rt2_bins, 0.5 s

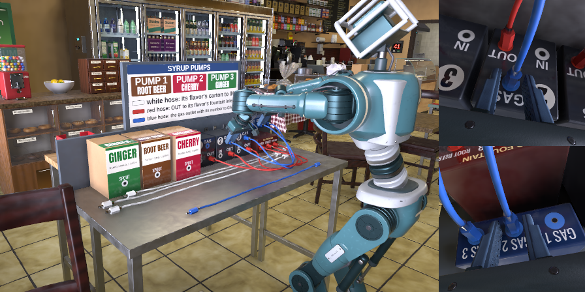R 702 -201 948, 54 0 -84, 0 100 0, 28. L 651 81 908, 57 -3 -82, 1 100 -2, 28. Base. Camera -480 1197 1326, 71 -65 -27, -68 -74 2

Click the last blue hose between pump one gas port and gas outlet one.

0 111 128 153 128 128 112 189 111 138 153 130 129 145 189 128 128 128
